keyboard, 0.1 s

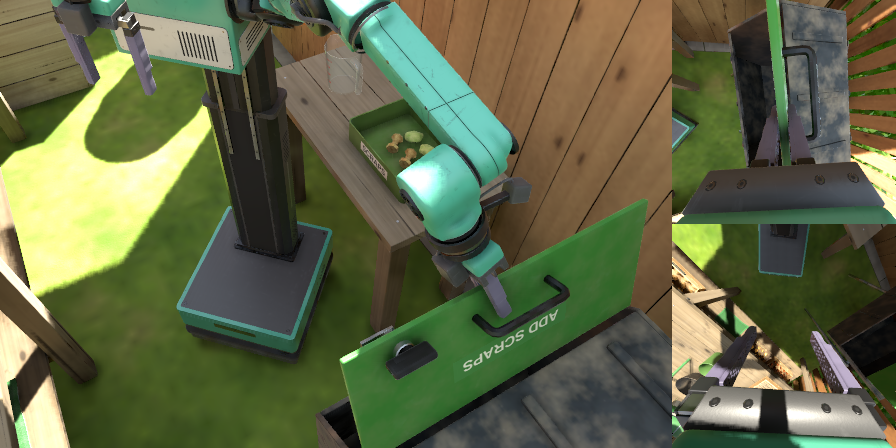R -309 495 629, 0 100 0, 96 0 -27, 80. L 211 627 340, 47 88 -12, 45 -35 -82, 10. Camera 1756, 0 80 60, 100 0 0

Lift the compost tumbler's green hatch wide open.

L> r1 s1 i1 x10
